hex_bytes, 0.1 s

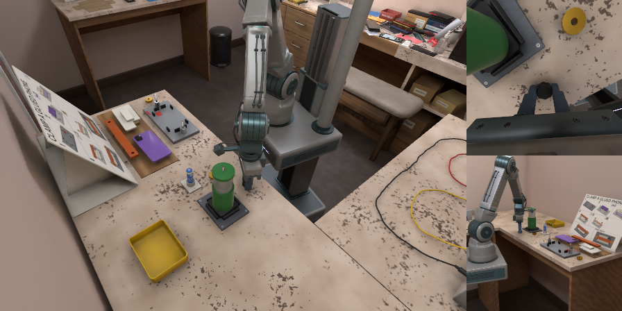R 62 667 555, 0 100 0, -16 0 99, 26. Camera 1532, 2 70 71, 100 -3 0

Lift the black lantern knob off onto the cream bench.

800800800800800800657
